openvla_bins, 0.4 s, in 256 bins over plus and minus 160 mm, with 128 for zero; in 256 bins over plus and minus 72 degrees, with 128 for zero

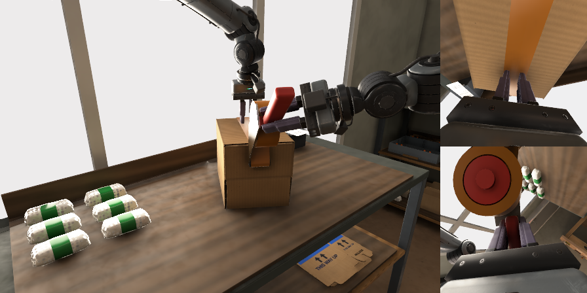R 98 -55 600, -92 19 35, 7 94 -33, 26. L 86 -90 940, 2 86 51, -100 5 -6, 20. Base. Camera 1325, -3 -94 -35

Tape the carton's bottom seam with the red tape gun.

126 105 141 102 129 127 0 128 128 128 128 128 128 53 128 128 128
